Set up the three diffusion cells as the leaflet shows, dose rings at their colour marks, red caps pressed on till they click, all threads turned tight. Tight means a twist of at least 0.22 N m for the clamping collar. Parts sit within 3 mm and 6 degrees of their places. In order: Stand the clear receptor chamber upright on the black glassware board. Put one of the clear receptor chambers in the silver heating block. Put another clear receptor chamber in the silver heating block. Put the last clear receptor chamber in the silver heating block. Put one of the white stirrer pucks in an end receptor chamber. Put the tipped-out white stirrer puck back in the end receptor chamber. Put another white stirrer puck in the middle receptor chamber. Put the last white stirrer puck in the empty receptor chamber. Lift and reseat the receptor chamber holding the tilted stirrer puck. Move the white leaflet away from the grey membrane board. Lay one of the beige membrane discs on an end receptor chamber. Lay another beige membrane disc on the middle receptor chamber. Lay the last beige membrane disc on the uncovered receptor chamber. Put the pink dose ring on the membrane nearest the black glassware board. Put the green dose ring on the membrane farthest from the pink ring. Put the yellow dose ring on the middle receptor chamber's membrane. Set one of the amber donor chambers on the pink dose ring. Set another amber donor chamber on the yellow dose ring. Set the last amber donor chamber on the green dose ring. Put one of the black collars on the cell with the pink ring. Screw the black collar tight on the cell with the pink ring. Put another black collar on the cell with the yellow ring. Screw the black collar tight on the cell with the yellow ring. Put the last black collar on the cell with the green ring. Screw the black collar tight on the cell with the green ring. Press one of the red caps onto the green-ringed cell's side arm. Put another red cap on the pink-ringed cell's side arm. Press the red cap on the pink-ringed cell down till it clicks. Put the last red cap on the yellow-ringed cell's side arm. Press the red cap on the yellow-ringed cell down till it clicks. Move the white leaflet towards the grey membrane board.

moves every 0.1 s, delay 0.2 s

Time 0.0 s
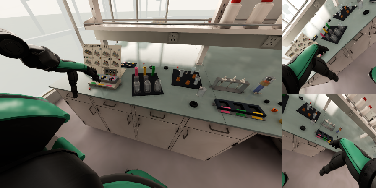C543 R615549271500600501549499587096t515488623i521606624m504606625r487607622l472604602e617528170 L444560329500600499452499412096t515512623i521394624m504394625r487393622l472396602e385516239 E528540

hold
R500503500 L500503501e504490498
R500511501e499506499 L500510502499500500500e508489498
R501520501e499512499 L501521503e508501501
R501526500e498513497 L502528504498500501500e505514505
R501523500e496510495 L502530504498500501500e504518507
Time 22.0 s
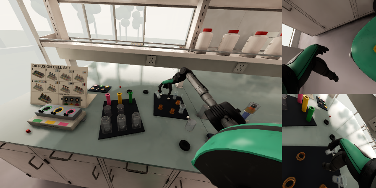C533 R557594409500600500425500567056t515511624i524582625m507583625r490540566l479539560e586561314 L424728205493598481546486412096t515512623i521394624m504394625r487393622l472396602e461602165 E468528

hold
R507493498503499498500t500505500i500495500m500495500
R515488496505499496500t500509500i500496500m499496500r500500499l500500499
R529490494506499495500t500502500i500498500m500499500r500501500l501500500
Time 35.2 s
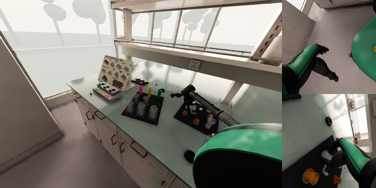C533 R604612391540591486532500595024t515527624i524566625m506565625r490543556l478542551e603568294 L424728205493598481546486412096t515512623i521394624m504394625r487393622l472396602e461602165 E468528

Rt500499500i500502500m500502500
Rt500499500i500502500m500502500
R500500500t500498500i500503500m500503500
Rt500493500i500508500m500508500r500499502l500499501
Rt500492500i500508500m500509500r500498506l501498505
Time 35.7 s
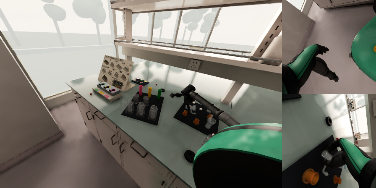C533 R604612391540591486532500595029t515524624i524568625m507568625r490543556l478542551e603568294 L424728205493598481546486412096t515512623i521394624m504394625r487393622l472396602e461602165 E468528

Ri500506500r500499504l500499503
Rt500498500r500497504l501498505
Rr500498504l500499504
hold
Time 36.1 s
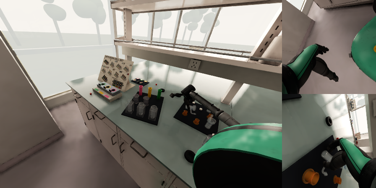C533 R604612391540591486532501595046t515516624i524577626m507577625r490541561l478540554e603568294 L424728205493598481546486412096t515512623i521394624m504394625r487393622l472396602e461602165 E468528

R500497500l500500502
R500490500r500500502
R500483500r500501502l501500501
R500477500
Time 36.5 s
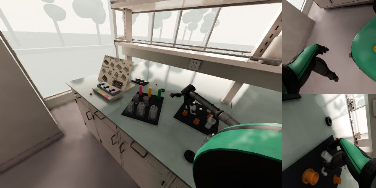C533 R604611391540591486532501595046t515516624i524577626m507577625r490539565l478539559e603568294 L424728205493598481546486412096t515512623i521394624m504394625r487393622l472396602e461602165 E468528

R500478500
R500487500
R500495500
hold
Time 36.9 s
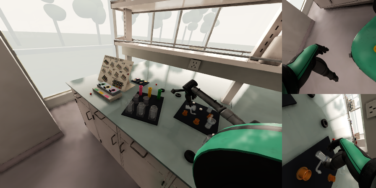C533 R604603391540591486532500595046t515516624i524577626m507577625r490540566l479539559e604566294 L424728205493598481546486412096t515512623i521394624m504394625r487393622l472396602e461602165 E468528

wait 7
R500500499
hold
hold
hold
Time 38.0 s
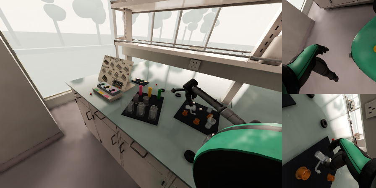C533 R604603391540591486532500595046t515516624i524577626m507577625r490540566l479539559e604566294 L424728205493598481546486412096t515512623i521394624m504394625r487393622l472396602e461602165 E468528

R498498500501500504500
R494498501503500509500
R485503502505501513500
R476510503506501516500
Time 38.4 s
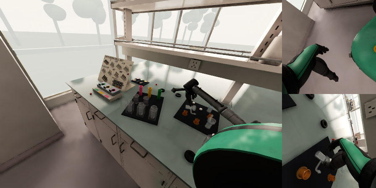C533 R603603391536592487532501595046t515516624i524577626m507577625r490540566l479539559e605566294 L424728205493598481546486412096t515512623i521394624m504394625r487393622l472396602e461602165 E468528

R470516504506500518500
R468519505506500518500
R472519504506500518500
R479515502506500518500
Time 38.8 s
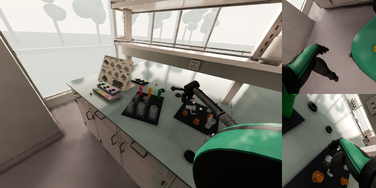C533 R590609393511599496532500595046t515516624i524577626m507577625r490540566l479539559e601574291 L424728205493598481546486412096t515512623i521394624m504394625r487393622l472396602e461602165 E468528

R490507500506500518500
R500500499506500518500
R513492497506500518500
R523486495506500517500
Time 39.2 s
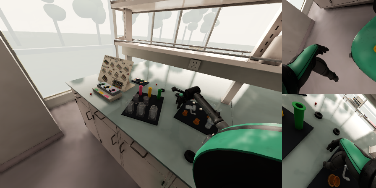C533 R584613394489599504532500595046t515516624i524577626m507577625r490540566l479539559e599580288 L424728205493598481546486412096t515512623i521394624m504394625r487393622l472396602e461602165 E468528

R532481494506500517500
R536479494506500518500
R537482493506500518500
R535487494505500517500
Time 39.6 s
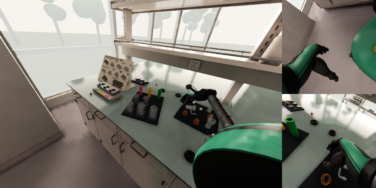C533 R595605392461591513532500595046t515516624i524577626m507577625r490540566l479539559e599584281 L424728205493598481546486412096t515512623i521394624m504394625r487393622l472396602e461602165 E468528

R525496495504500514500
R514502498504501510500
R506505499502501506500
R502503500501500503500
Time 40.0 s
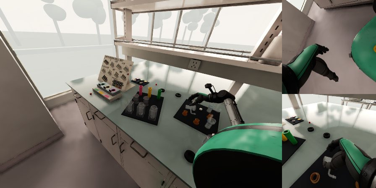C533 R605602390444580519532500595046t515516624i524577626m507577625r490540566l479539559e598585280 L424728205493598481546486412096t515512623i521394624m504394625r487393622l472396602e461602165 E468528

R500501500
hold
hold
hold
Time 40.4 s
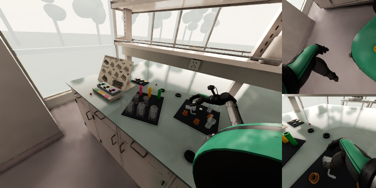C533 R605603390442579520532500595046t515516624i524577626m507577625r490540566l479539559e598585280 L424728205493598481546486412096t515512623i521394624m504394625r487393622l472396602e461602165 E468528

hold
R500507500
R499513500500499501500
R499518500
R499518500
R500516500
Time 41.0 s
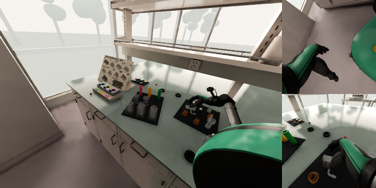C533 R605607390441578520531500595046t515516624i524577626m507577625r490540566l479539559e597586280 L424728205493598481546486412096t515512623i521394624m504394625r487393622l472396602e461602165 E468528

R499514499499500500500
R498515499
R497514499
R497514499r500499505
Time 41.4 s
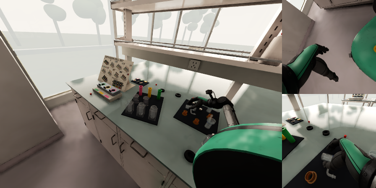C533 R606610391442579520531499595046t515516624i524577626m507577625r490541563l479539559e597587281 L424728205493598481546486412096t515512623i521394624m504394625r487393622l472396602e461602166 E468528

hold
Rr499499506
hold
Rt500503500i500497500m500497500
Rt500509500i500491500m500492500r500500504
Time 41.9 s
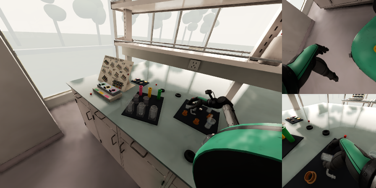C533 R606610391443579520531499595046t515516624i524577626m507577625r490540562l479539559e597586281 L424728205493598481546486412096t515512623i521394624m504394625r487393622l472396602e461602166 E468528

Rt500512500i500487500m500488500
Rt500511500i500489500m500489500
Rt500499500m500495500
Rt500502499i499499499m500500499
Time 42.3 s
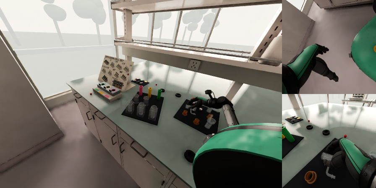C533 R606611391443579520531499595028t515524625i524566626m507567625r490541562l479539559e597586281 L424728205493598481546486412096t515512623i521394624m504394625r487393622l472396602e461602166 E468528

Rt500510497i499497498m500497498r500500503l500500499
Rt501518496i499494498m499494498r500501500l500500497
Rt501521494i499492498m499492497r500501498
R496513498r500501498l501501497
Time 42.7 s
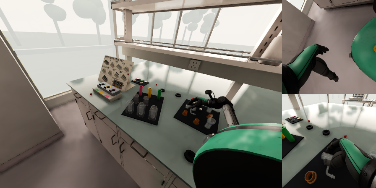C533 R606611391443579520531499595023t515526624i523562624m507565625r490541561l479539559e597586281 L424728205493598481546486412096t515512623i521394624m504394625r487393622l472396602e461602166 E468528

R495513498497501501500i499492498m500491497r500501498
R494509498495500494500t501519494r499500498l501501498
R494504498493500488500l500500498
R494500499493500484500r500500498l500500498
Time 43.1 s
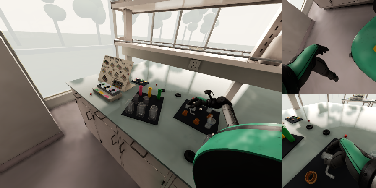C533 R605611391444581519531500595020t516528624i523561625m506565624r490544558l479540555e597587281 L424728205493598481546486412096t515512623i521394624m504394625r487393622l472396602e461602166 E468528

R495497499494500483500
R495496500494500482500l500501498
R496496500494500481500
R496496501494500481500
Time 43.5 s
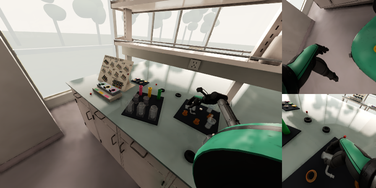C533 R604611390464593511531501595020t516529624i524562625m506565625r490543556l478540553e600584280 L424728205493598481546486412096t515512623i521394624m504394625r487393622l472396602e461602165 E468528

R496497501494500482500e509484508
R496498501493499482500
R497499501493499481500t501516496l500501499
R497499501494500481500t501518495m499489496
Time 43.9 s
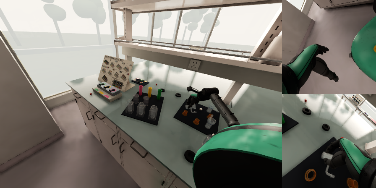C533 R603610390490599502532501595020t516529624i524562625m506566625r490543556l478541552e603579282 L424728205493598481546486412096t515512623i521394624m504394625r487393622l472396602e461602165 E468528

R497499501494500481500t501516496m499490496
R496500501494499482500t500514496i499494498m500492496
R496500501494499482500t501516495i499494498m500491496
R496500501494499482500t500513496i499495498
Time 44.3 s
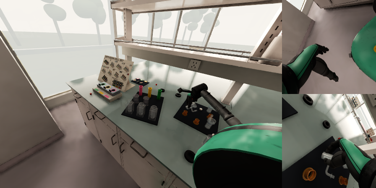C533 R603609391520598492532502595020t516528624i524561625m506565625r490543556l478542551e605571289 L424728205493598481546486412096t515512623i521394624m504394625r487393622l472396602e461602165 E468528

R496501501494500481500m500492497
R496502501494500481500t501515495m500491496
R497503501494499482500t500513497i499496499m500493497
R497505501494499482500
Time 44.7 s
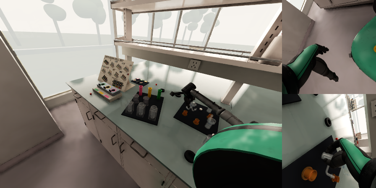C533 R602610391545588483532502595020t516528624i524561624m506565625r490543556l478542551e603566296 L424728205493598481546486412096t515512623i521394624m504394625r487393622l472396602e461602165 E468528

R497508501495499483500
R497509501496500487500
R498510500498500493500
R499509500t501515496i499495499m500492497
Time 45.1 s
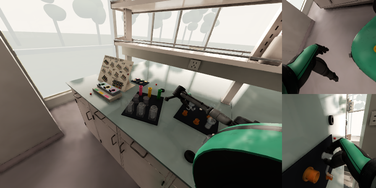C533 R602611391564574478532501595020t515528624i523561625m506565625r490544556l478542551e598568301 L424728205493598481546486412096t515512623i521394624m504394625r487393622l472396602e461602165 E468528

R501509499t503517495i499494499m500491497
Rt504519494i500494498m499490496
hold
R502507499499500501500
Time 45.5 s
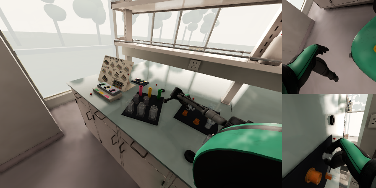C533 R602612391566572478532501595019t514528624i523560625m506565625r490544556l478542551e597569302 L424728205493598481546486412096t515512623i521394624m504394625r487393622l472396602e461602166 E468528

R502507499
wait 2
R502508499
R502510499
R502511499t505518495m501489496
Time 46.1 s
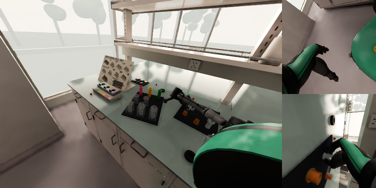C533 R602612391566571477532501595019t514529624i524559624m505565625r490544556l478542551e597569302 L424728205493598481546486412096t515512623i521394624m504394625r487393622l472396602e461602166 E468528

R501501501500500500500
R502498500t504516495i499495498m500487495
R502499499500500501500
Rt498511496i499497499m500494498
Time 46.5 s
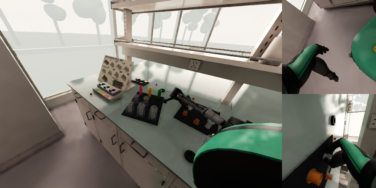C533 R602612391567571477532501595014t518532623i524558624m506564625r490544556l478542551e596569302 L424728205493598481546486412096t515512623i521394624m504394625r487393622l472396602e461602165 E468528

hold
Rm500501502
R500500500t498484505i501510503m500512505r500497507l501497506
R501500499t498478505i501515503m500517504
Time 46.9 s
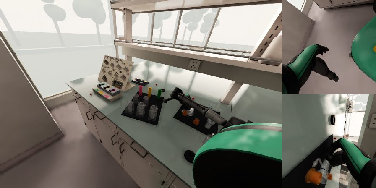C533 R602613391566572477531501595000t517545620i523555623m506554621r490544556l478542551e596569301 L424728205493598481546486412096t515512623i521394624m504394625r487393622l472396602e461602165 E468528

Rt498475504i501519502m500519502
Rt499482501i500515500m500515500r500500502l500500502
Rr500500502l500500502
Rr500500502
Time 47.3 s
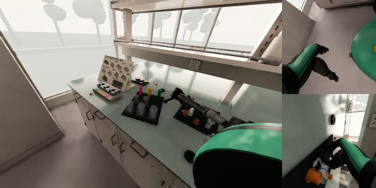C533 R602613391566572477531501595036t515522625i524573626m506573625r490541563l478539557e597569301 L424728205493598481546486412096t515512623i521394624m504394625r487393622l472396602e461602165 E468528

Rt500497500r500500502l501500502
Rt501497500r500500502
R499499500
R496497501
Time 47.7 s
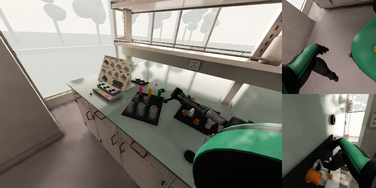C533 R602613391566572477531501595049t515515624i523579625m506579625r490541565l479539559e597569301 L424728205493598481546486412096t515512623i521394624m504394625r487393622l472396602e461602165 E468528

R492495503
R487491504
R483489505t500501500
R482488506
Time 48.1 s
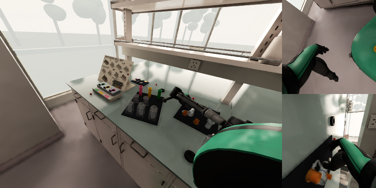C533 R600611392566572477532501595051t515513625i523579625m506579625r490541566l479539560e596569302 L424728205493598481546486412096t515512623i521394624m504394625r487393622l472396602e461602165 E468528

R484487506
R489478504
R493470502
R497476501
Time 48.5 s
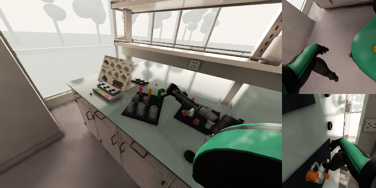C533 R593606394566572477532502595050t515514625i523579625m506579625r490541566l479539560e591570305 L424728205493598481546486412096t515512623i521394624m504394625r487393622l472396602e461602165 E468528

R499490500
hold
hold
hold
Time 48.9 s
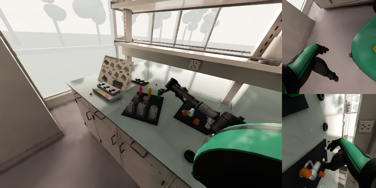C533 R592598394566572477532502595050t515514625i523579625m506579625r490541566l479539560e591568307 L424728205493598481546486412096t515512623i521394624m504394625r487393622l472396602e461602165 E468528

hold
R500487500500495500500t500502500i500499500m500499500
R501473500500490500500t500508499i500496499m500497499r500500499l500500499
R505458500501485500500t500503500i500499500m500499500r500499500l500499500
R508452501501483500500t500508499i500496500m500496500r500500499l500500499
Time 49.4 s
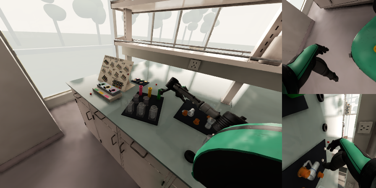C533 R592593394567572481525501597046t516517624i523578625m506578625r490541566l479539559e594566305 L424728205493598481546486412096t515512623i521394624m504394625r487393622l472396602e461602165 E468528

R511451500500482500500t499497501i500501501m500500501r500500501l500500501
R511457500500481500500t499496500i500501500e526472483
R510467498500480500500e519492480
R511478495500480500500
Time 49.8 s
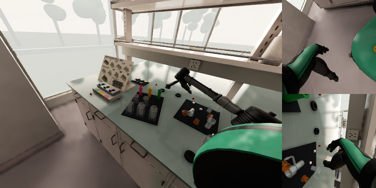C533 R596574396570571500499501600044t515518625i523577626m506577625r490540566l479539560e605554300 L424728205493598481546486412096t515512623i521394624m504394625r487393622l472396602e461602165 E468528

R514491491500481500500
R515502487501482499500
R514516484501482499500
R513527481500482499500
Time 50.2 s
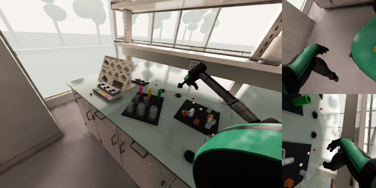C533 R600570393567571520471500596047t515516624i523577625m506577626r490540566l479539560e608564289 L424728205493598481546486412096t515512623i521394624m504394625r487393622l472396602e461602166 E468528

R511538479500482500500
R509545479500481500500
R508549480501481500500
R507549482501482500500
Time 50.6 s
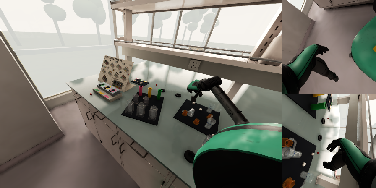C533 R604584385560571537447500585047t515516624i523577625m506577626r490540566l479539560e607579272 L424728205493598481546486412096t515512623i521394624m504394625r487393622l472396602e461602166 E468528

R505540487500486500500
R504529492500490500500
R502517496500493500500
R501509498500496500500
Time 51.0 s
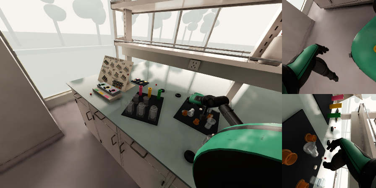C533 R606600381551570549431500572047t515516624i523577625m506577626r490540566l479539560e606583261 L424728205493598481546486412096t515512623i521394624m504394625r487393622l472396602e461602166 E468528

hold
R500501500
hold
hold
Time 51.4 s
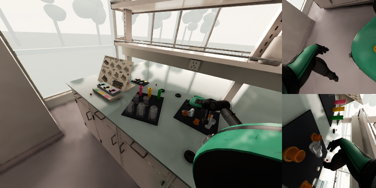C533 R607603380549570552428500569047t515516624i523577625m506577626r490540566l479539560e606583258 L424728205493598481546486412096t515512623i521394624m504394625r487393622l472396602e461602166 E468528

hold
R499506500498498502500
R498512501496497503500
R498518501497497503500
R499519501498498502500
R500517500
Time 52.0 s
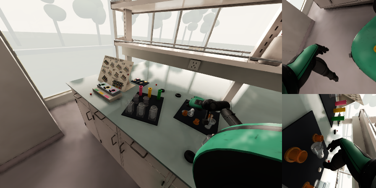C533 R606607380546573550426500567047t515516624i523577625m506577626r490540566l479539560e607582259 L424728205493598481546486412096t515512623i521394624m504394625r487393622l472396602e461602166 E468528

R500512500
R499508500
R500505500
hold
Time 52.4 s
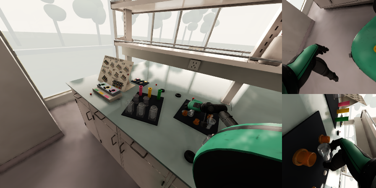C533 R606613380544574550425500566047t515516624i523577625m506577626r490540566l479539560e606583259 L424728205493598481546486412096t515512623i521394624m504394625r487393622l472396602e461602166 E468528

hold
hold
Rt500506500i500495500m500494500
Rt500512500i500489500m500488500
Rt500512500i500488500m500487500
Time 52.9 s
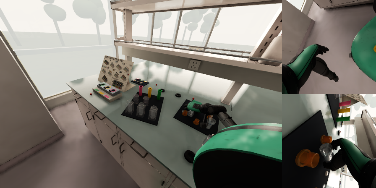C533 R606614380544574550425500566046t515516624i523577625m506577626r490540566l479539560e606583259 L424728205493598481546486412096t515512623i521394624m504394625r487393622l472396602e461602166 E468528

Rt500510500i500489500m500494500
Rt500497500i500495500
Rt501503499i500499500m500496499l500500499
Rt501511497i500497499m500493497r500500498l500501498
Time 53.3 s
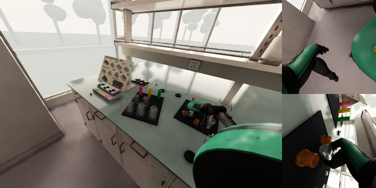C533 R606614380544574550425500566026t514525625i523566626m506566626r490540566l479539560e606583259 L424728205493598481546486412096t515512623i521394624m504394625r487393622l472396602e461602166 E468528

Rt502519495i500494498m500491496r500500497l501500497
R501497499t502520494i499493497m500490496r500500497l501501497
R502492498500501500500t502517495i499495498m500491497r500500497
R502487499497501502500t501515497i499496499m499492498r500500497l501500498
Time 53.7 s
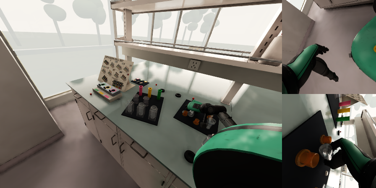C533 R606614380544575550425500566024t515526624i523564625m506564625r490540564l479539557e606583258 L424728205493598481546486412096t515512623i521394624m504394625r487393622l472396602e461602166 E468528

R502485501492500507500t500512497i500496499m499493497r500500497l500500498
R501486504488500511500t500513497m499492497r500500497l500500498
R501489505486500513500t500515496i500494498m500491496r500500497l500500498
R501492505486502512500t500513497i499495499m500492497l500501498
